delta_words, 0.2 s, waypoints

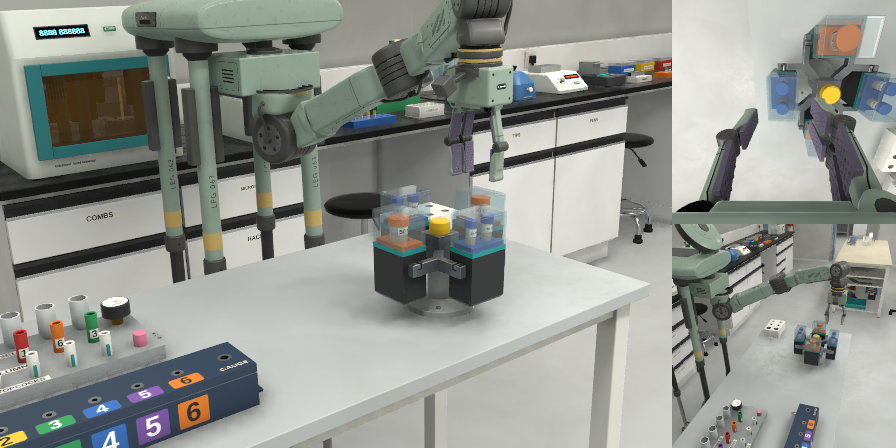R 203 252 1099, 0 100 0, -59 0 81, 59. Base. Camera 1302, -1 29 96, 100 4 0

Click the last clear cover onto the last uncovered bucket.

done
